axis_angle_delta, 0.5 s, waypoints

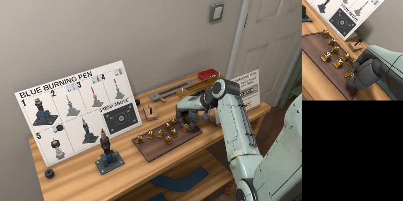R 537 -5 859, 1 0 -100, 85 53 0, 6, tips 19 37 149, 21 73 151, 8 52 90, -14 48 80. Base. Camera -63 294 1532, 75 -19 -63, -26 -96 -2

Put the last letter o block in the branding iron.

position: 0.0 0.0 0.4; rotation: 0.00 0.02 -1.00 3.8; gripper: 0.0; thumb: 0.2 1.6 -0.5; index: 0.3 -1.5 -0.6; middle: 0.0 0.0 -0.6; ring: 0.0 0.0 -0.6
base: 0.0 0.0 0.0
